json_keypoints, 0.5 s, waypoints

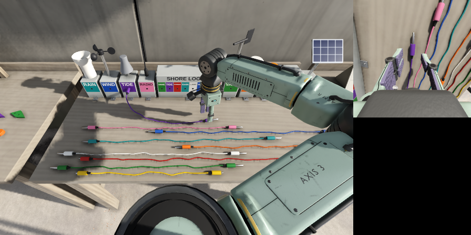R 674 -133 54, 2 -8 -100, -98 -21 0, 44. Base. Head 0 50. Camera 233 0 563, 64 0 -77, 0 -100 0
{"arm": {"points": [671.8, -123.3, 173.4, 705.3, -126.6, 53.9, 643.0, -140.1, 53.8]}, "base": [0.0, 0.0, 0.000], "head": [-0.002, 0.880]}

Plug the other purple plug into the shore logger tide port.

{"arm": {"points": [674.4, -124.1, 138.8, 696.8, -132.1, 19.3, 654.4, -136.8, 19.3]}, "base": [0.1, 0.0, 0.000]}
